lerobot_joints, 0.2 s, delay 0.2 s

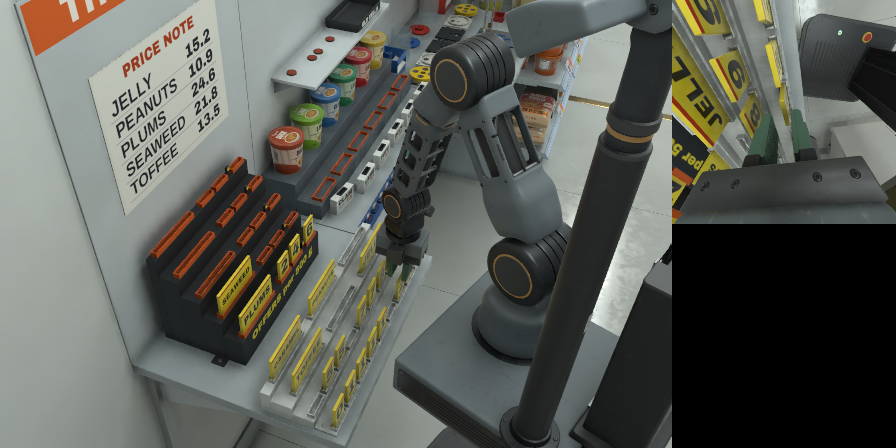R joints 9 29 138 1 13 -119, 353 -48 889, 1 0 -100, -95 -31 -1, 20. Torso joints 575. Base. Camera -229 786 1897, 51 -56 -66, -74 -67 0
{"j1.pos": 9.4, "j2.pos": 28.6, "j3.pos": 137.8, "j4.pos": 0.9, "j5.pos": 13.3, "j6.pos": -118.7, "grip.pos": 21, "t1.pos": 574.6, "forward.pos": 0.0, "left.pos": 0.0, "turn_left.pos": 0.0}

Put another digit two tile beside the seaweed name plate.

{"j1.pos": 9.9, "j2.pos": 29.4, "j3.pos": 137.8, "j4.pos": 0.0, "j5.pos": 12.4, "j6.pos": -118.3, "grip.pos": 21, "t1.pos": 574.7, "forward.pos": 0.0, "left.pos": 0.0, "turn_left.pos": 0.0}
